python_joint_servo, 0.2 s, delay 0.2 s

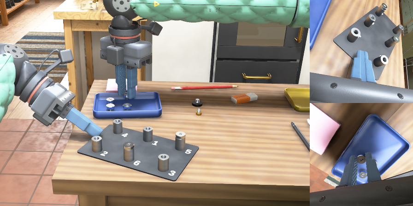R joints 90 44 -90 87 -90 91 -56, 876 -270 857, -1 0 -100, -98 -17 1, 18. L joints 69 10 -62 66 116 -102 -65, 803 -128 838, -66 -48 -58, -71 64 28, 0. Torso joints 513. Camera 234 258 1227, 65 -62 -43, -69 -73 1
right.servo_j([1.568, 0.763, -1.562, 1.525, -1.571, 1.580, -0.983])
right.gripper.move(0.018)
left.servo_j([1.197, 0.182, -1.090, 1.144, 2.027, -1.782, -1.134])
left.gripper.move(0.000)
torso.move(0.513)

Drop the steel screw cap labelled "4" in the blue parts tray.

right.servo_j([1.564, 0.764, -1.561, 1.523, -1.573, 1.577, -0.889])
right.gripper.move(0.001)
left.servo_j([1.196, 0.183, -1.094, 1.147, 2.020, -1.778, -1.133])
